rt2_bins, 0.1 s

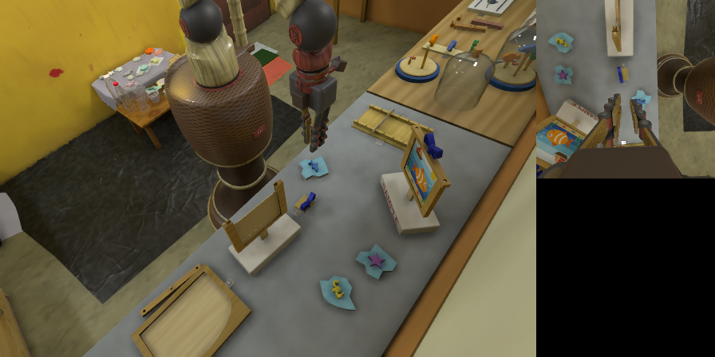R 540 -105 1048, -1 -1 -100, -100 10 1, 18. Base. Camera 853 -519 1577, -48 38 -79, 74 66 -13

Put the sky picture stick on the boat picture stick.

0 128 146 121 128 127 129 220 128 128 128
